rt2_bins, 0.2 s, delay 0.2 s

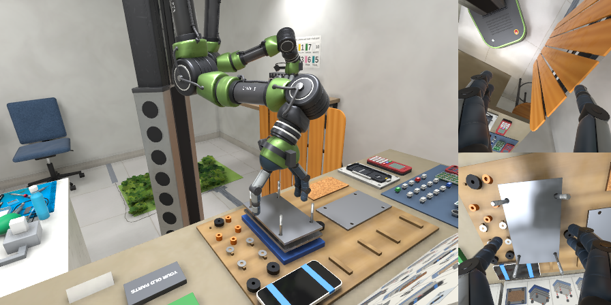R 351 -446 95, 0 0 -100, 78 63 0, 106, tips 0 -62 145, 12 61 147, -12 61 147. L 372 260 210, 1 0 -100, 38 92 0, 126, tips 0 75 145, 12 -74 147, -12 -74 147. Base. Camera 377 -976 429, -23 90 -37, 97 22 -7

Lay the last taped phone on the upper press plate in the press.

0 128 128 133 128 128 128 41 128 128 128 128 128 128 128 128 128 128 128 128 128 128 128 0 128 128 128 128 128 128 128 128 128 128 128 128
